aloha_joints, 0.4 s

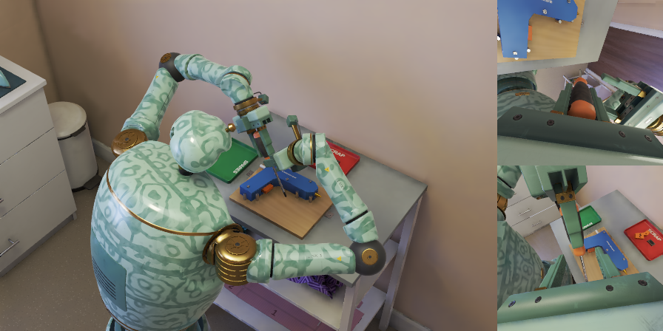R joints 106 42 -49 125 -97 93 -27, 420 -49 248, 4 70 -71, 100 -3 2, 56. L joints 124 37 -72 120 -84 76 -104, 417 -2 240, -3 -67 -74, 17 -74 65, 30. Torso joints 150. Base. Camera -444 -1041 1514, 43 56 -70, 79 -61 0
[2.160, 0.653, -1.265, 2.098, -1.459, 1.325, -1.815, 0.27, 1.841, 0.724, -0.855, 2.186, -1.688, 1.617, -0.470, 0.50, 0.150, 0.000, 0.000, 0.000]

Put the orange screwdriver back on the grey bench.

[2.161, 0.654, -1.264, 2.098, -1.458, 1.324, -1.814, 0.00, 1.809, 0.673, -0.914, 2.234, -1.789, 1.552, -0.376, 0.50, 0.150, 0.000, 0.000, 0.000]
